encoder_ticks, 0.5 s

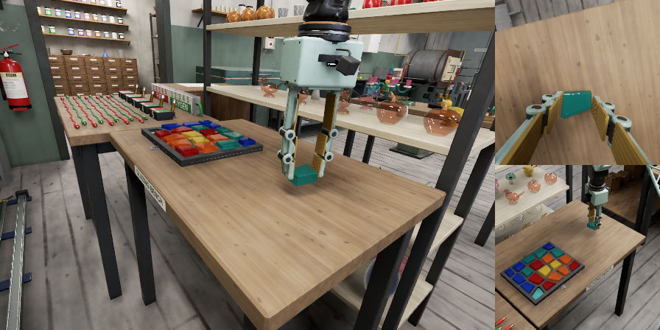R joints 22 50 96 0 33 -91, 795 -312 869, 1 0 -100, -93 36 -1, 57. Torso joints 165. Camera 384 -637 1073, 58 72 -38, 80 -60 6
2300,2619,3145,2047,2425,1010,57,165

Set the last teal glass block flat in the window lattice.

2224,2573,3238,2045,2382,1263,48,165
